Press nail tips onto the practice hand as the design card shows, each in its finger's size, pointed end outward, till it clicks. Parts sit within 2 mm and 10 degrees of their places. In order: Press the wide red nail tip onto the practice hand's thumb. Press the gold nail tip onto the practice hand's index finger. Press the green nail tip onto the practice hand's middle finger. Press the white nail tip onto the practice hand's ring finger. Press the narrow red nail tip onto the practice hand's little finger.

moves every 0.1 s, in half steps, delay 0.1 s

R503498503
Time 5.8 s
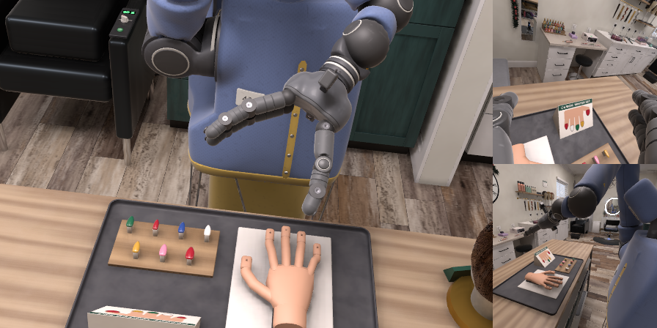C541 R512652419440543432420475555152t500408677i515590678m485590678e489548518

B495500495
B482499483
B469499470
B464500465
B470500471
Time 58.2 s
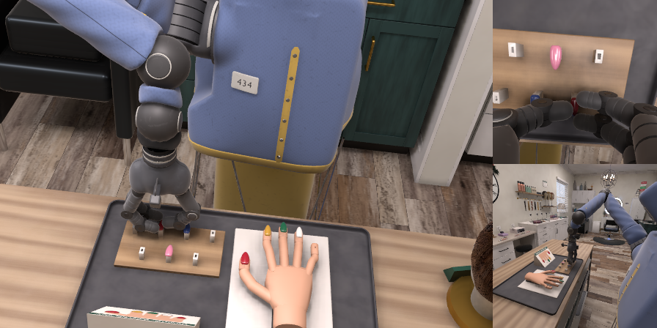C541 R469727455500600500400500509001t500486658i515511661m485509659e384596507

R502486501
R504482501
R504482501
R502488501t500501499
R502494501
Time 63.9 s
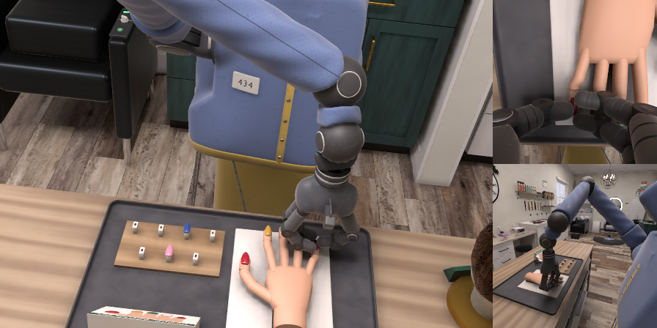C541 R545724444500600500401500514000t500487658i515509660m485508660e449589474

Rt500493500i500510500m500510500
Rt500496500i500509500m500510500
Rt500499501i500508501m500509501
R503498503t500501500i500501500
R503492503i500498500
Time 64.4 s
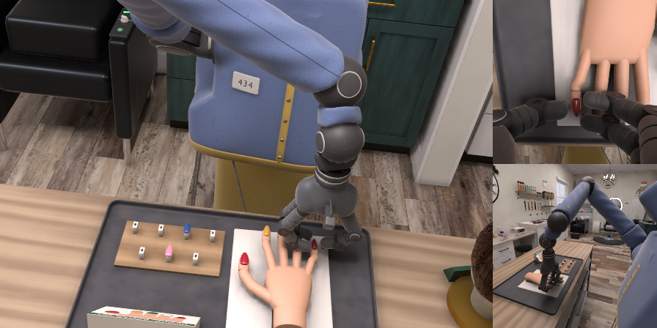C541 R545724444500600500401500514016t500480659i515519660m485518659e450589474

R500484503t500496500i500503500m500508501
R499468504t500487501i500512500m500513500
R496454507498500499500t500481505i500520507m500518507
R487442515490500497500t500481512i500523517m500520517
R475436524481500492500t500484515m500513515
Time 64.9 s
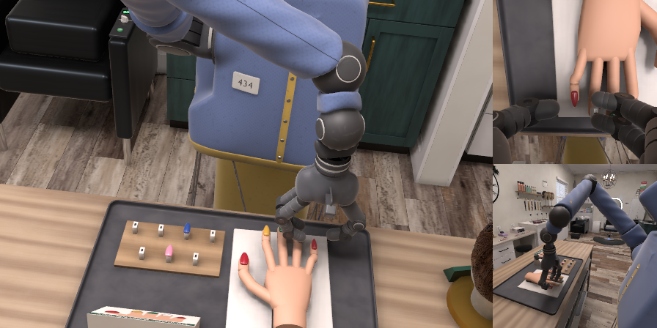C541 R544718445500600499401500514039t500469660i515529662m485532662e447586477

R467440530473500488500m500506508e424462564
R465448533469500487500
R461452538469500487500t500499501
R456452541472500487500
R450454542476500488500
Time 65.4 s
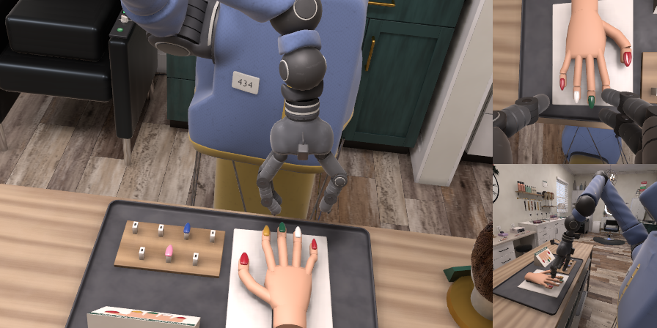C541 R534702453511595472402515512070t500453676i515546677m485546677e429576494

R450458542481500492500e420486574
R457466537490500497500
R469474529496500499500
R486486514
hold
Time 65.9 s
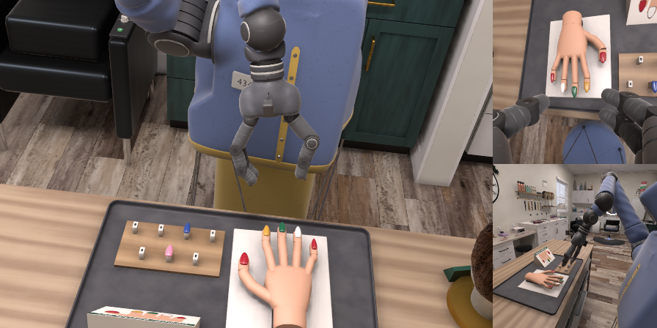C541 R524693461517590461403522510070t500453675i515546677m485546677e410573512

hold
hold
R500498503
hold
hold
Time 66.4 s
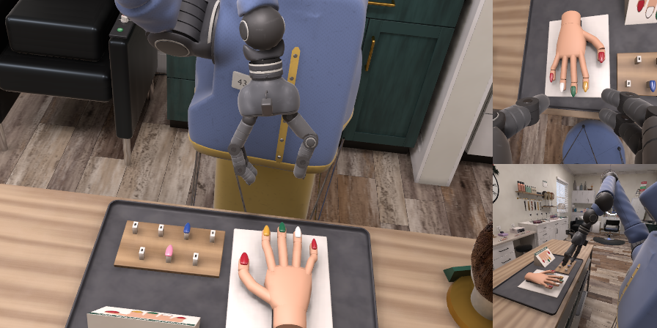C541 R523692462516591461403522510070t500453675i515546677m485546677e409573513

hold
hold
hold
hold
hold
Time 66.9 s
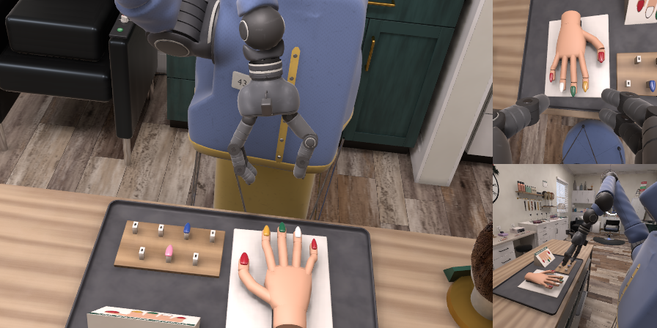C541 R523692462516591461403522510070t500453675i515546677m485546677e409573513

hold
hold
hold
hold
hold
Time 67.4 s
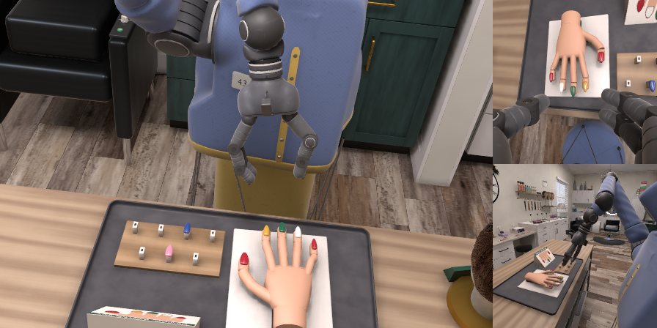C541 R523692462516591461403522510070t500453675i515546677m485546677e409573513

done
